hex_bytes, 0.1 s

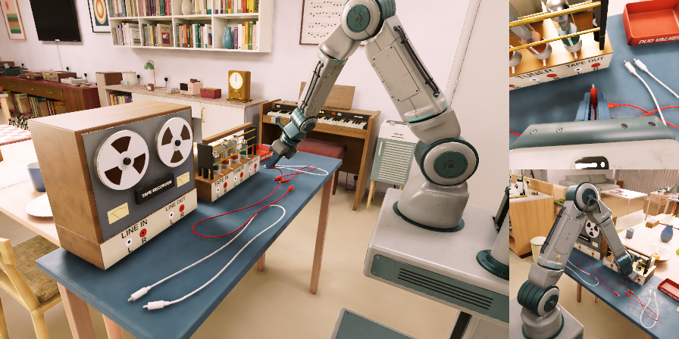R 74 394 1009, -42 85 32, 61 0 79, 11. Base. Camera 1264, 1 38 92, 100 -3 0

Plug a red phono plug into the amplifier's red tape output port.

82F83B86583A82178EFF2800800800
